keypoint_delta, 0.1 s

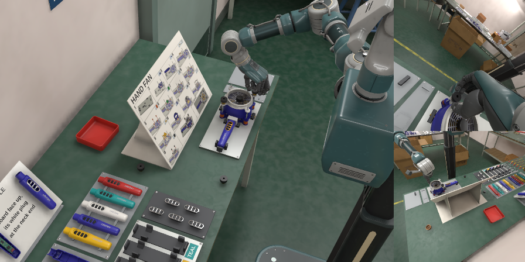R 275 1106 1298, 4 100 1, 94 -3 -35, 28, tips 15 25 124, 23 68 125, 6 68 126, -10 40 66, -21 39 60. Base. Camera 1963, 4 72 69, 100 -5 0

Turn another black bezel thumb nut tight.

R500500500509500497491500503t500505500i500496500m500494500r500500500l500500500 B500500500
